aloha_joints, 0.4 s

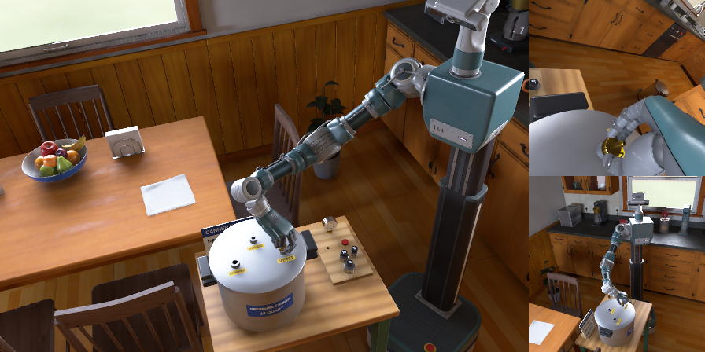R joints 46 28 -24 56 73 -101 -97, 577 -221 970, 1 1 -100, -24 97 1, 18, tips 15 29 124, 23 62 125, 6 63 125, -10 42 56, -22 42 51. Torso joints 852. Base. Camera 1223 571 2089, -47 -62 -63, -75 66 -9
[0.800, 0.484, -0.411, 0.979, 1.276, -1.764, -1.691, 0.19, 0.015, 0.029, 0.124, 0.023, 0.062, 0.125, 0.006, 0.063, 0.125, -0.010, 0.042, 0.056, -0.022, 0.042, 0.051, 0.852, 0.000, 0.000, 0.000]

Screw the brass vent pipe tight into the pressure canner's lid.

[0.550, 0.541, -0.246, 1.328, 1.174, -1.466, -1.080, 0.04, 0.016, 0.054, 0.115, 0.021, 0.049, 0.120, 0.005, 0.050, 0.119, -0.011, 0.043, 0.056, -0.021, 0.041, 0.051, 0.852, 0.000, 0.000, 0.000]
